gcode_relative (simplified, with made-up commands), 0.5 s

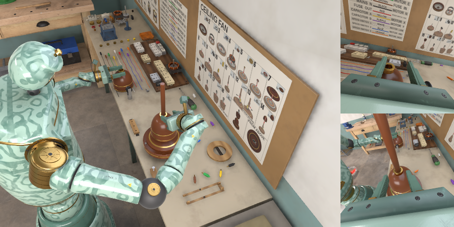R 532 -41 245, -15 86 -49, 99 17 0, 48. L 465 513 126, 100 -1 1, -1 -100 -1, 56. Base. Camera 212 -853 1103, 27 67 -70, 93 -38 -1

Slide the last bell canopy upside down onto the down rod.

T1 G91 G1 X0.6 Y1.1 Z-0.3
T2 G91 G1 X0.0 Y0.0 Z0.0 A0.0 B0.0 C0.0 S56.1
